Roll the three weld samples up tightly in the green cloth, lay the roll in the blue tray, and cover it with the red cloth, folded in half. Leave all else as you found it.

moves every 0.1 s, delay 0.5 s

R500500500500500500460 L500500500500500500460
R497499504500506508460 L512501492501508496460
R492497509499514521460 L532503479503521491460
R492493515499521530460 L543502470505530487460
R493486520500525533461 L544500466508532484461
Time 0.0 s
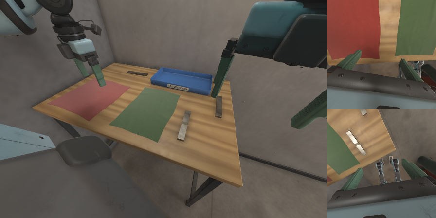C542 R536531287500600500579500439110e586497232 L436549346501600499579499438110e375506300

R496477525500528535500 L540496466510532483500e491533506
R501470530499530537500 L535494466512531482500e491522497
R511463534499532539500 L531493468513528482500e489514489
R521456538499534540500 L529492470514526482500
R532451539499534541500e519517483 L527492475513524483500e492512491
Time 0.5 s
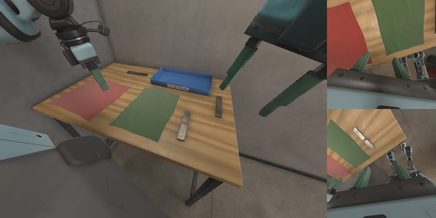C542 R533527293463593505554526420050e593505231 L451550334519598503549493413050e372516303

R544448540498535543500e518515482 L527491480511522484500
R557447538497536545500e518515478 L529491483509521487500
R568451535497536546500e516512480 L531491486507521490500
R567460527497531541500 L529492490504519494500
R558473518497525534500 L526494494502515499500e544539556
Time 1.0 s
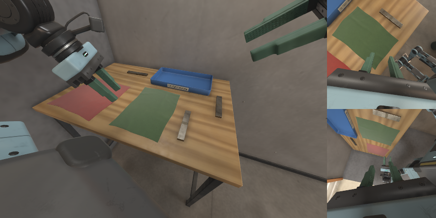C542 R541506312423548541475535410040e604516224 L468546317552585508500509400040e368525299

R551481513497520529500 L523495496501512501500e550531549
R550484510497519529500 L524496496502511503500e551519541
R554490507495520532500 L528498497502512506500e556507537
R555495505494521534500 L531499497502512509500e560498533
R551502503493519534500 L530502499502511511500
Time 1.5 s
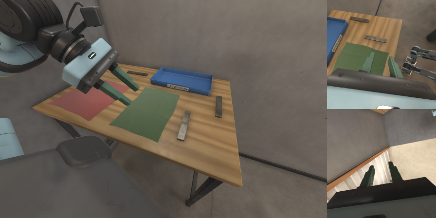C542 R574483328443497582419485443040e611520214 L483542310565576495468521408040e380539317

R541508501493516531500 L526505501503508513500
R536514499492515529500 L524507503503506514500
R531515498493514526500 L521506503503505513500
R520512498494510519500 L514505503503503509500
R509510499495506512500e490484498 L507504504502500506500e514492502
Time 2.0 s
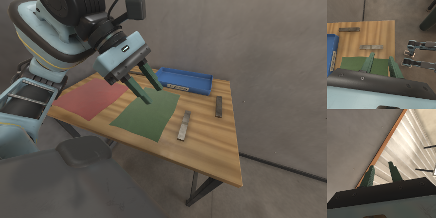C542 R602479332483483597429434476040e612510204 L498541309553584484445519418040e411543336

R503509499496504508500e496494498 L504504504502499505500e507492501
R503510499496503508500e499498499 L505504504502500505500e508492501
R504510499496503508500e500500499 L506503504502500505500e509493500
R504510499497504509500e501500499 L505503504501500505500e509494501
R503510499497504509500e500500499 L505503503501500505500e509494500
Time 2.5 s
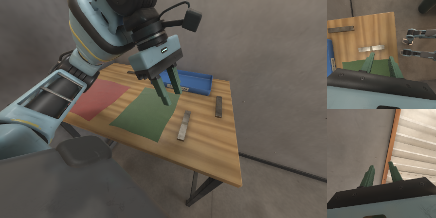C542 R615486331508492599460409496040e605494199 L507544310534593486437511423040e430539340

R503510498496503509500e500500499 L505504504502500505500e509493500
R504510498496503508500e500500499 L505504504502500505500e509493500
R503510498496504510500e500499499 L505504505502500506500e509492499
R499521495493506515500e500499498 L505506511504499509500e511486499
R494532492488508521500e502502498 L506509517506497513500e514480497
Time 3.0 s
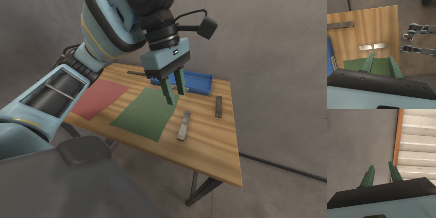C542 R617491330516500599474403504040e605494198 L510546312524596488436507424040e435535340

R490539490486509525500e505508499 L506510520507496515500e516477496
R479548484481509528500e509515501 L504506514505497510500e511483497
R465558476476509530500e513524504 L501502506
R450559466471508528500e513528508
R443557458469507525500e511530513
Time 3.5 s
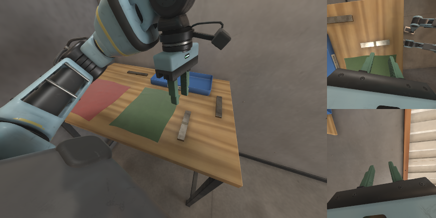C542 R617501328523517596501402518040e605495197 L513549317509599495436502423040e441528340

R440551449467505521500e506522513
R440545442466504517500
R443537435466502512500e499505510
R447530430466500508500e498502509
R456522428467499504500e495493506
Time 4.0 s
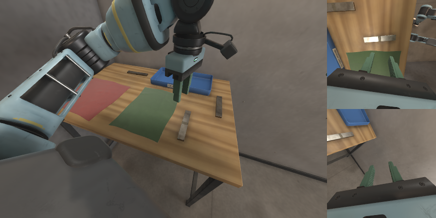C542 R597530313516567572551432552040e611507200 L514551321500600500438500421040e444524339

R463515428468499501500e494490505
R477507451478499500500e496493504
R492503481
R499501497
L500501500500500501500
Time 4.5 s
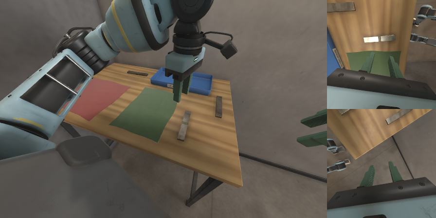C542 R568549277500598519562485577040e611509204 L514551321500600500438500421040e444524339

hold
hold
hold
B501501501
B504504504
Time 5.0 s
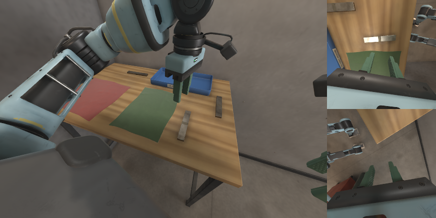C542 R562551264500600500561500579040e610508205 L514551321500600500438500421040e444524339

R500500501 B508510509
B513517514
B518523519
B522527523
L500500501 B525531526
B527534528
B528535529
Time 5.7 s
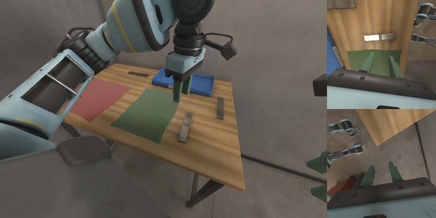C542 R562551265500600501562500579040e609508208 L513551321500600500438500421040e443524341

B529536530
B528536530
B527534529
B525531526
B522527523
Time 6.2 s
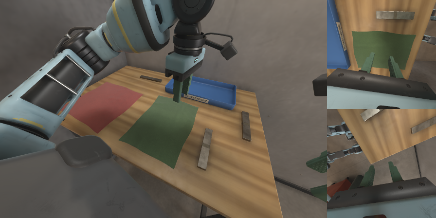C542 R562551265500600500562500579040e609508209 L514551321500600500438500421040e442524341

B518522519
B513517515
B509511510
hold
hold
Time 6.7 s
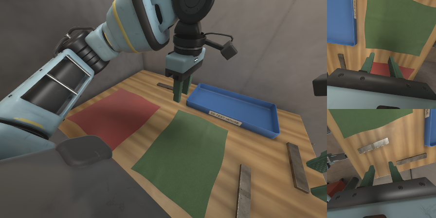C542 R562551265500600500562500579040e610507208 L514551321500600500438500421040e443524340

hold
hold
hold
hold
hold
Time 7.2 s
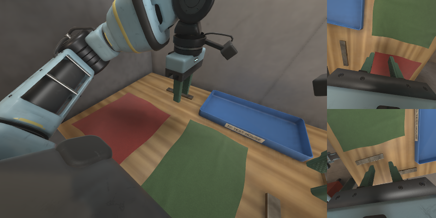C542 R562551265500600500562500579040e610507205 L514551321500600500438500421040e444524338

L501505513e495495499
L503510528500499500500e491489498
L504515541500498500500e490489498
L505517550500498500500e495494499
L505520554500498500500e500501500
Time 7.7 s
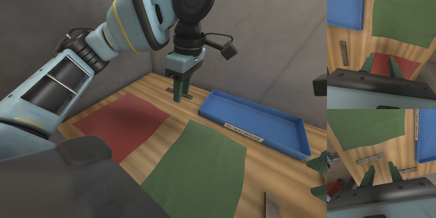C542 R562551265500600500562500579040e610508205 L514551321500600500438500421040e444524339

L505521555500498500500
L505520552501498499500
L504517547501498499500
L504516541501498500500
L504513534501498500500
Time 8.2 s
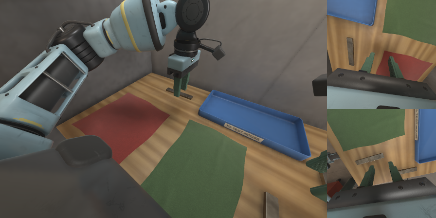C542 R562552265500600500562500579040e610508205 L516558340499600499440499420040e442522338

L503510526
L502507519
L502504510
hold
hold
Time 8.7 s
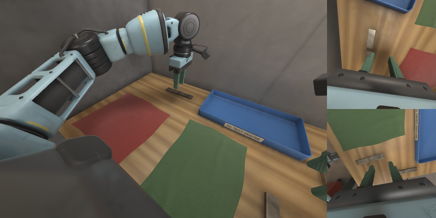C542 R562551265500600500562500579040e610507205 L519567365500600500444500417040e449526339

hold
L503512502
L506524503e506508501
L506530503e503510500
L504526502
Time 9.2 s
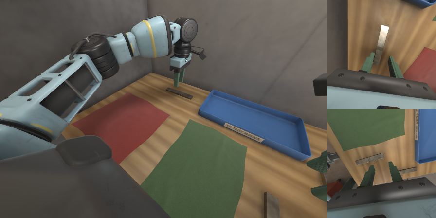C542 R562551265500600500562500579040e610507205 L520569372500600500444500417040e451527338

L501521501
L500515500500500500460
L500507500
hold
hold
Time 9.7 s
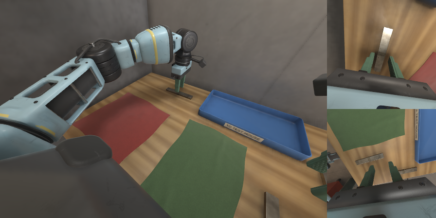C542 R562551265500600500562500579040e610508205 L522581374500600500444500417040e453531339

L500497499
L500483498
L501467494
L504464476500501500500
L506471455e488484499
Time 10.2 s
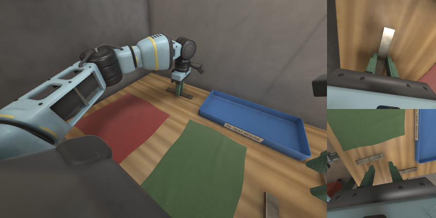C542 R562551265500600500562500579040e610508205 L522585374500600500444500417025e453534339

L507484442500501500500e488489500
L507495435500501500500e490494500
L508502433499502500500
L508503433
L508503433499501500500
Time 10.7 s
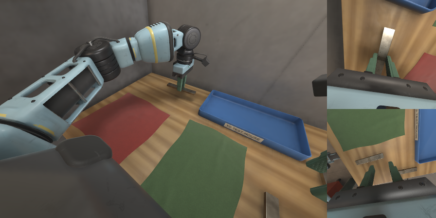C542 R562551265500600500562500579040e610508205 L523572363500600501443500418025e451527339

L508502432e516495497
L508502432499501500500e522493495
L508502433500502500500e527494493
L508505438e528494491
L507510447499501499500
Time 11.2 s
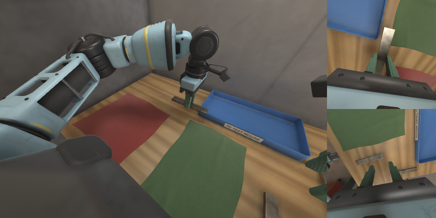C542 R562551265500600500562500579040e610508205 L526572328500600501441500419025e451526338

L505518462
L503524478
L501523491
L500517497500500500500
L500508500
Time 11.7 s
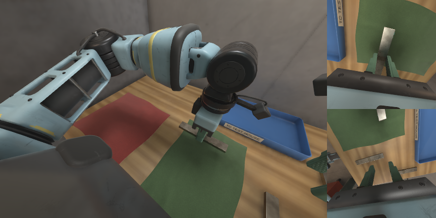C542 R562551265500600500562500579040e610507205 L529574294500600501440501420025e464523335

hold
hold
hold
L500500500
L500502500500500500515
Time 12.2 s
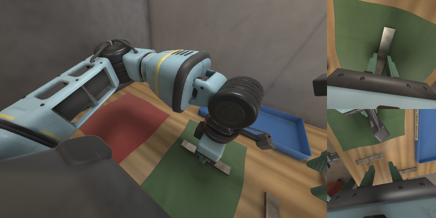C542 R562551265500600500562500579040e610507205 L530584289500600500439500420025e468528334

hold
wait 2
L500499500
L500493499
L500484500
L500476500
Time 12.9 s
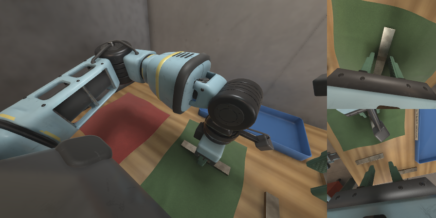C542 R562551265500600500562500579040e610507205 L530585289500600500439500420040e468528334

R502501500500502500500 L499471501e498482498
R513506500500514500500 L495469503e492482499
R526512500500527500500 L488471508e484485502
R533515500500534500500 L475477518e469491507
R534515500500537500500 L462481529e454496510
R534516500500537500500 L454486534e444500510
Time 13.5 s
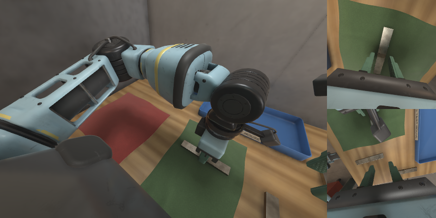C542 R562551265500600500562500579040e610507205 L530577289500600500439500420040e467523333

R534515500500537500500 L453488535
R535515500500537500500 L455489533
R534516500500536500500 L460491529
R535516500500536500500e504507488 L465492526
R533515500500535500500e503505490 L470494521
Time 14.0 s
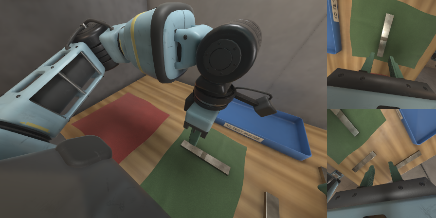C542 R576558265500600500594500535040e614511196 L517564298500600500439501420040e448519337

R529512500500531499500e502504493 L477495517500500501500
R523510500500525499500 L484495513
R513506500500514500500 L491498507
hold
L500500500
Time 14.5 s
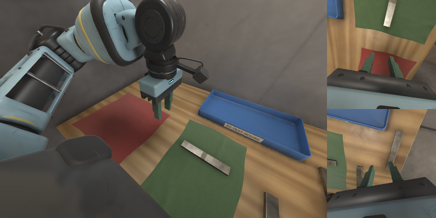C542 R595566264499600500595501467040e617516189 L496559314501600500439501420040e423523337

hold
R500502500
R500512499
R500523499
R501527499
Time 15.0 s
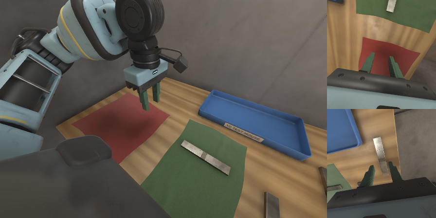C542 R603570264500600500581500441040e617517188 L490557319500600500439500421040e418524336

R500525499500501500500
R500520499
R500514500501500500460e500501500
R500507500e500499500 Le499497499
hold
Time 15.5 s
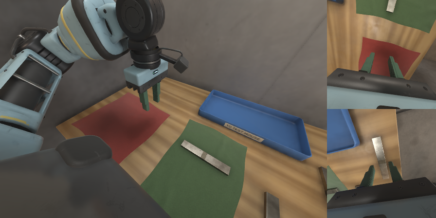C542 R603578264500600500581500441040e618521188 L490557319500600500439500421040e418524336

hold
R500497500
R499484500
R496469502500498500500
R482465510500487500500
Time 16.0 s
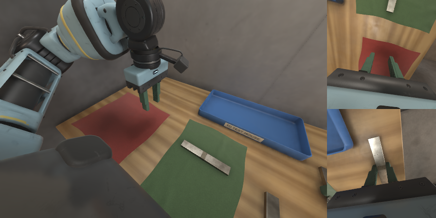C542 R603584264500600500580500441025e619523188 L490557319500600500439500421040e418523336

R465470518500475500500
R454483524500468499500e489486535
R450494526500466499500e487491540
R448500527500465500500e485496543
R448501527500465501500e482497544
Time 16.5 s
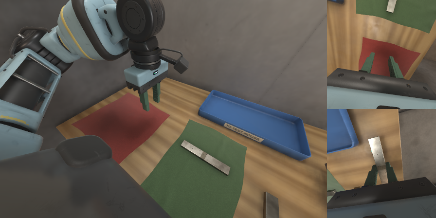C542 R600574266499600501585501447025e618519190 L490557319500600500439500421040e418523337

R448500527500465500500e479497543
R448501527500466500500e476499543
R448501526500466500500e473500542
R451500525500467500500e471502540
R457500522501471500500e473504534
